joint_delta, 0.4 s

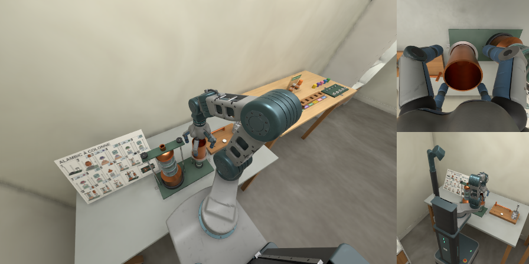R joints 50 -55 -18 141 0 57 -39, 381 -104 253, 0 0 -100, 71 70 0, 118, tips 0 -68 157, 68 0 157, 0 68 157, -68 0 157. Torso joints 588. Base. Camera 8 123 838, 57 -34 -75, -51 -86 0

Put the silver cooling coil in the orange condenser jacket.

R525470487451499562506474t500514500i488500500m500486500r514500500 B500500500
